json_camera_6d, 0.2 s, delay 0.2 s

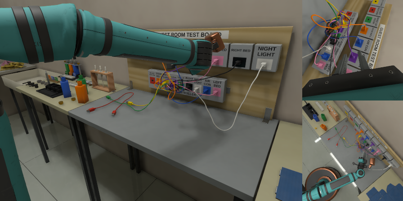R 157 -167 805, 4 -11 99, -50 -86 -7, 32. Camera 446, -5 -92 -39
{"arm": {"position": [0.157, -0.167, 0.805], "rotation": [-0.862, 0.498, 0.093, -0.505, -0.860, -0.073], "gripper": 0.032}}

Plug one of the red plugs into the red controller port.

{"arm": {"position": [0.106, -0.151, 0.769], "rotation": [-0.686, 0.715, -0.139, -0.716, -0.696, -0.046], "gripper": 0.032}}
